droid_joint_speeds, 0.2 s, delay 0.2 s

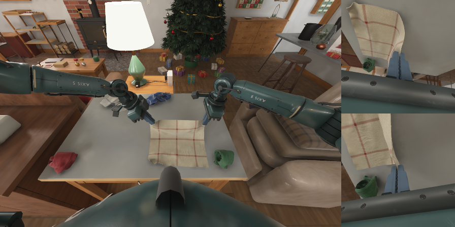R joints 72 40 -78 93 -100 84 -39, 493 -159 882, 2 14 -99, 100 1 2, 2. L joints 102 34 -126 92 -51 39 123, 493 87 887, 2 -51 -86, 100 0 2, 2. Torso joints 390. Base. Head 0 45. Camera 111 0 1320, 71 0 -71, 0 -100 0

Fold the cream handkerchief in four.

[-0.03, -0.24, -0.04, -0.52, -0.07, -0.14, -0.27, 0.97, -0.30, -0.18, 0.17, -0.55, 0.10, 0.12, -0.33, 0.97, 0.000, 0.000, 0.000, 0.00, 0.00, 0.00]
